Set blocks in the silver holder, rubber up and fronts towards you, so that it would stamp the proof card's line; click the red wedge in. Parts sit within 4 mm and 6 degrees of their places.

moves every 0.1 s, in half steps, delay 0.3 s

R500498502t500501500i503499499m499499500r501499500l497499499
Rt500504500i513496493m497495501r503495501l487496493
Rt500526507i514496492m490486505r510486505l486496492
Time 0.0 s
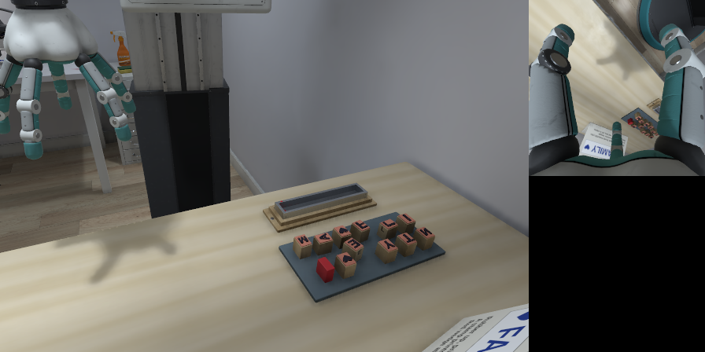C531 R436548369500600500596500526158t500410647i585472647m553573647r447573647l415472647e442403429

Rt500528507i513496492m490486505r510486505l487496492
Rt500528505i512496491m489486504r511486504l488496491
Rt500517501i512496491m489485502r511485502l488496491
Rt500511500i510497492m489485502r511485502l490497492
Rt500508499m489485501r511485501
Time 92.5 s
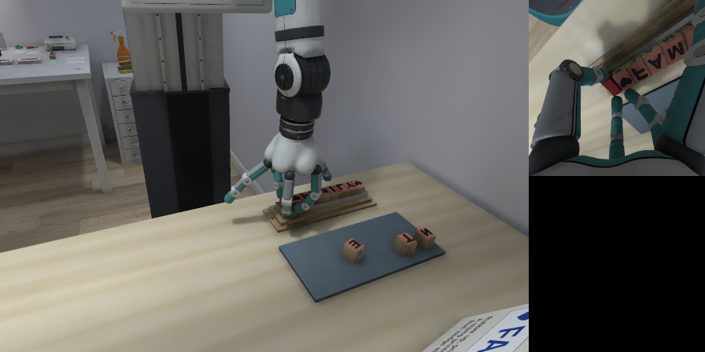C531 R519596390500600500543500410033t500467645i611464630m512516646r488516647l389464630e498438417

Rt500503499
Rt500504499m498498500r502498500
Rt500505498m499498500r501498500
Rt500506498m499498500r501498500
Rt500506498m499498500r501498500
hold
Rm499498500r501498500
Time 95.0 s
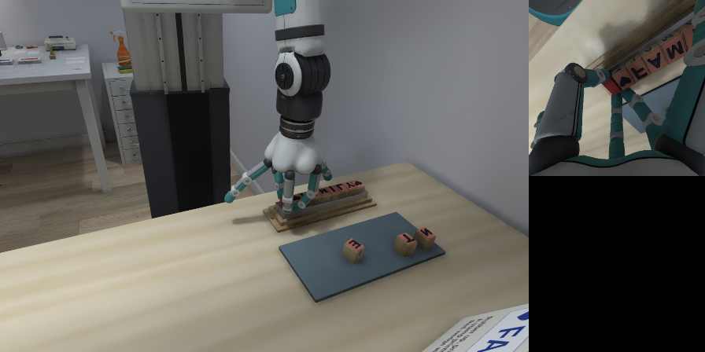C531 R519596390500600500543500410022t500470647i611464630m508510648r492510648l389464630e498437417

Rt500495500m502502500r498502500
Rt500494500
Rt500494501m501502500r499502500
Rt500493501m501502500r499502500
Rt500493501m501502500r499502500
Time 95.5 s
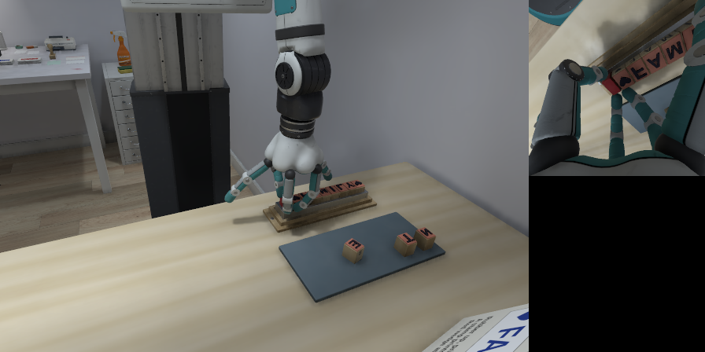C531 R519596390500600500543500410028t500466646i611464630m510512648r491513648l389464630e498437417

Rt500494500m501502500r499502500
Rt500494500m501502500r499502500
Rt500494500m501502500r498502500
Rt500494500m501502500
R498494501t500495500m504506500r496506500
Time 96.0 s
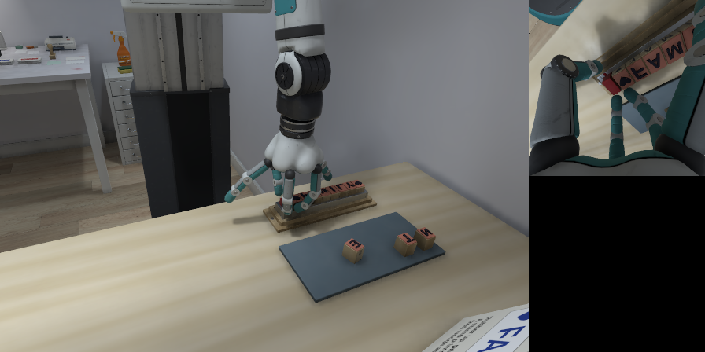C531 R519596390500600500543500410040t500455647i611464630m511515648r489515648l389464630e498437417

R498478501r496506500
R498456501m504506499r496506499
R497434503m504506499r496506499
R497420505m504506499r496506499
R494414509m505507500r495507500
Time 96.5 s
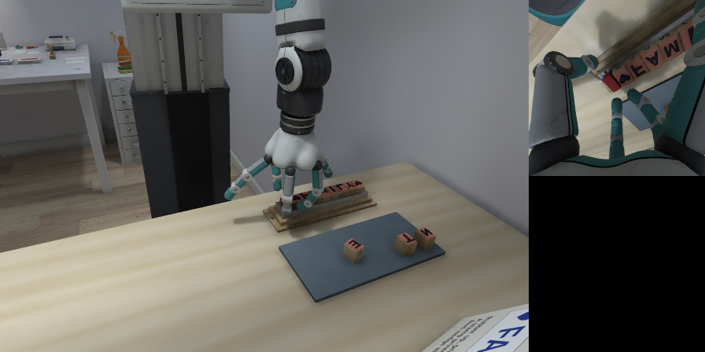C531 R519593390500600500543500410053t500447647i611464630m515521648r485521648l389464630e497436418

R493416511m504505500
R494428509
R494444507
R497468503
R498488501
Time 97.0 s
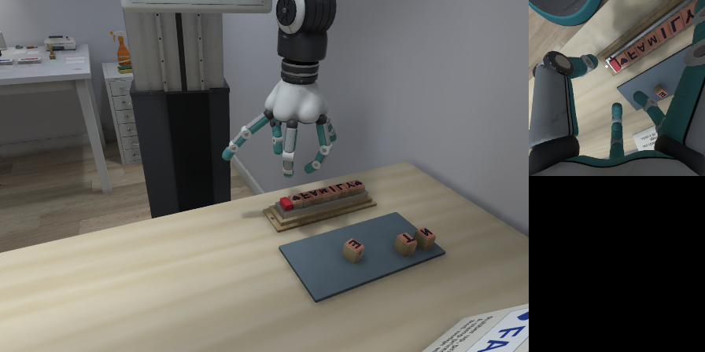C531 R518572392500600500543500410067t500447647i611464630m521529647r479529647l389464630e491419427

hold
R498498501
hold
hold
hold
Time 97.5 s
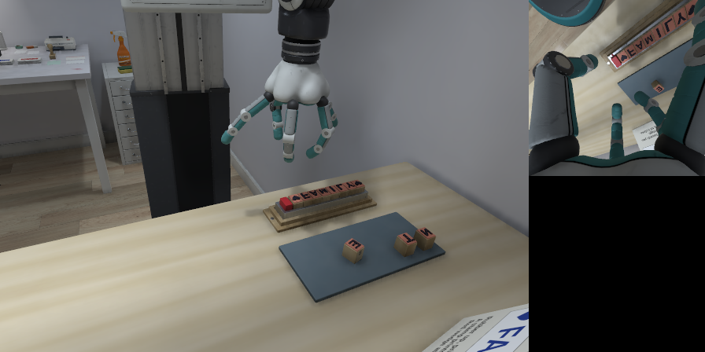C531 R518566392500600500543500410068t500447647i611464630m522530647r479530647l389464630e488413430

hold
hold
hold
hold
hold
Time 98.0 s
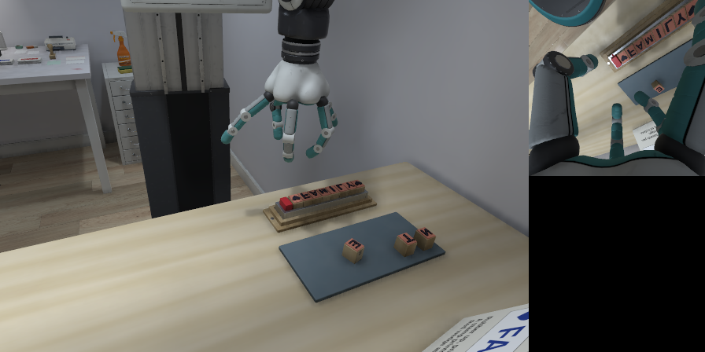C531 R518566393500600500543500410068t500447647i611464630m522530647r479530647l389464630e488413430

hold
hold
hold
hold
hold
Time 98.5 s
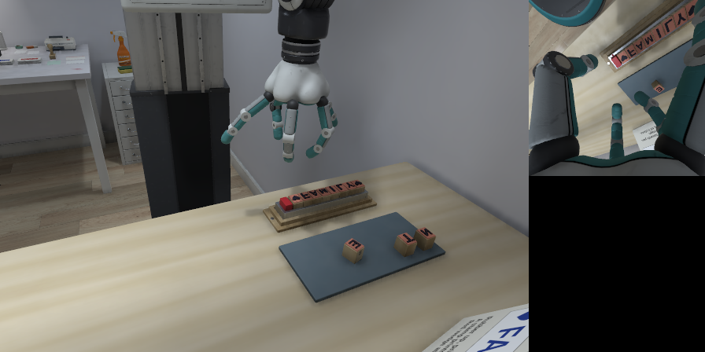C531 R518566393500600500543500410068t500447647i611464630m522530647r479530647l389464630e488413430

done
